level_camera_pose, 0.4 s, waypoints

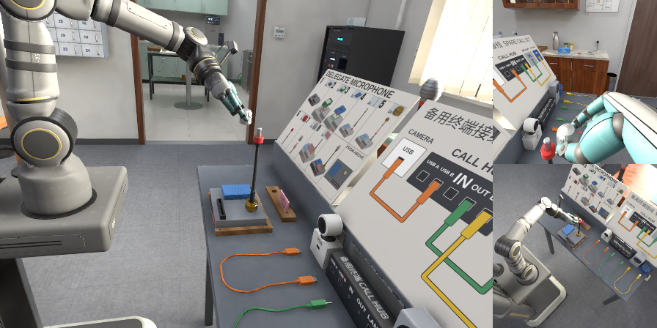R 10 177 644, 68 74 1, 1 0 -100, 11, tips 13 22 104, 13 53 105, 6 38 53. Base. Camera 1266, 3 42 91, 100 -8 0
R502544411568574501501500400011t500500500i500500500m500500500 B500500500

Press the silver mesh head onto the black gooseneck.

R504544411568573501501500400000t503528489i505473487
